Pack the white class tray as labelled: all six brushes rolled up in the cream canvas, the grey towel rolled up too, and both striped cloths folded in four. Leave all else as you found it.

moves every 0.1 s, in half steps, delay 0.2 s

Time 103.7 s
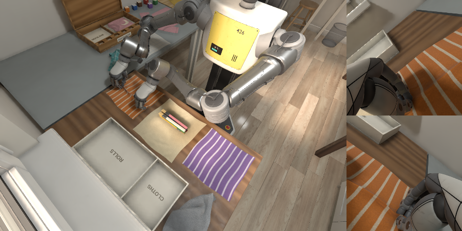C556 R433692427500600500431500428000t518547631i524562634m506563634r489560631e467656532 L467692394500600500569500572000t519449631i525440634m506439633r489440631e547632349

Rt500512495m500496499 Lt500489495
Rt500512495r500499500 Lt500489495r500501500
Rt500512495 Lt499507503i500499501m500499502r500503500
Rt501512495i499490497 Lt499505503i500501501m500501502r500505500
Rt501512495 Li500502501r500505500
Rt501513495 Lt500499501i500503500m500504500r500505500
Rt501513495m499496499r500499500 Lt500497500i500504500m500504500r500504500
Rt501513494 Lt501496500i500505500m500504500
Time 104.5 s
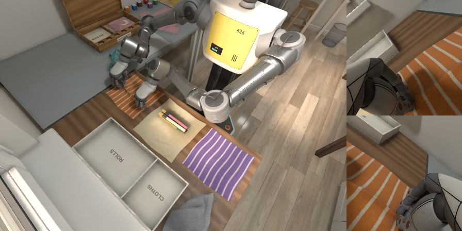C556 R433692427500600500431500428000t518547632i525561635m507562634r489559631e467656532 L467692394500600500569500572000t518454634i524441635m506441635r489446631e547632349

Rt501514494i498490496m500495498 Li500505500m500504500
Rt501514494 Li500506499m500505500
Rt501514494 Li500504499m500501500
Rt501514494i499489496 Lt501487496i498509497m500503498
Rt501514494 Lt502478492i497512495m500505497
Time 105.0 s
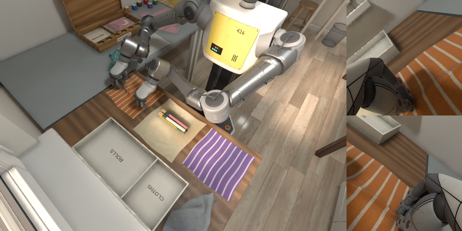C556 R433692427500600500431500428000t518547632i524562635m507561635r489558631e467656532 L467691394500600500569500572000t518454635i526444636m506446636r489449631e547632349

Rt501513494 Lt503475490i496514494m499506497
R502494501t500508497i499492498m499497499r500501500 L504496501t502483493i497508497m499503498r500497500
R504490501t499498501i499498500m499500500r500504500 L504492501t500494497i498505498m500501499
R504490501t498489502i500505500m500505500r500508500 L504492501t499505500i499499499m501495501r500493500
R504490501t498491502i500503500m500502501r500505500 L504492501t500502500i499502499m501499501r500498500
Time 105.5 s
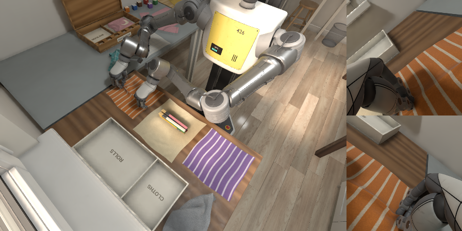C556 R433691428500600500431500428000t518546632i525561635m506561635r489559631e467656532 L468691394500600500569500572000t518452635i525443637m506446635r489447631e547632349

Rt498490502i501506501m500505501r500506500 L504494501t499504500i500497500m500496501r500496500
R504496501t499496501i500502501m500502501r500502500 L504496501t500502500i500500499m500499500r500499500
R506498502t499495500i500505500m500505500r500505500 L503496503t499505500i500495500m500495500r500495500
R505496504t500500499i500500499m501500500r500501500 L503496503t500501500i500499500m500499500r500499500
Rt500497500i500503500m500503500r500503500 L505498504t499503500i500497500m500496500r500496500
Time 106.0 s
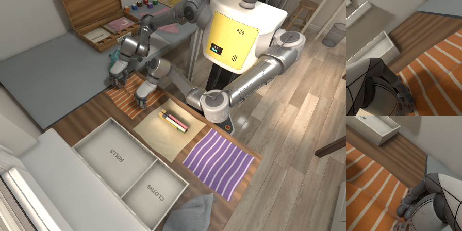C556 R434690428500600500431500428017t516534635i525567636m506567636r489568631e467655532 L468690395500600500569500572000t517457635i525441635m507442636r489441631e547632348

R506496502499500502500t500499500i500501500m500501500r500501500 L505498504t500501500i500500499m500499500r500499500
R506498502t499495500i500505500m500505500r500504500 Lt499504500i500496500m500496500r500495500
R506498502t500499500i500501500m500501500r500501500 L503496503499500502500t500501500i500499501m500499500r500499500
R505498504t499496500i500504500m500504500r500504500 L505498504t499504500i500496501m500496500r500496500
R505498504t500499500i500501500m500501500r500501500 L505498504t500501500i500499500m500499500r500499500
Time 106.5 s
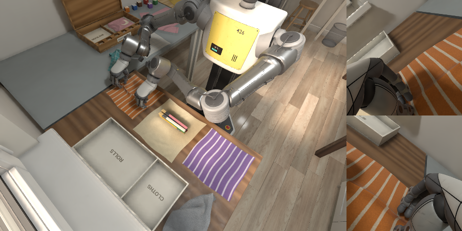C556 R434690428500600500431499428025t515530634i525571635m507571636r489572631e468655533 L468690395500600500569501572008t517461635i525437636m507438636r489437631e547632349

R506498502499500502500t499495500i500505500m500505500r500505500 L505498504t499504500i500496500m500496500r500496500
R506498502t500499500i500501500m500501500r500501500 L505498504499500502500t500500499i500500499m499500500r500500501
R507498504497500501500t499496500i500504500m500504500r500504500 L504498506t499503500i500497500m500497500r500497500
R507496504t500499500i500501500m500501500r500501500 L504496506497500501500t500501500i500499500m500499500r500500499
Rt499496500i500504500m500504500r500504500 L504496506t499504500i500496500m500496500r500496500
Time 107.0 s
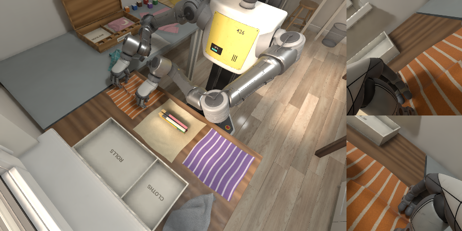C556 R435690429499600499431498428032t515527634i525575635m507575636r489576632e469656534 L469690396499600499569502572013t516464634i525435635m506435636r489434632e547632349

R505498504499500502500t500499500i500501500m500501500r500501500 L504498506t500501500i500499500m500499500r500499500
R507498504t499496500i500504500m500504500r500504500 L505500504499500502500t499504500i500496500m500496500r500496500
R508498502t499493500i500506500m500506500r500506500 L505498504t499506500i500494500m500494500r500494500
R506498502t498490500i500509500m500509500r500509500 L505498504t498509500i500491500m500491500r500491500
Rt499492500i500508500m500508500r500508500 Lt498510500i500489500m500490500r500490500
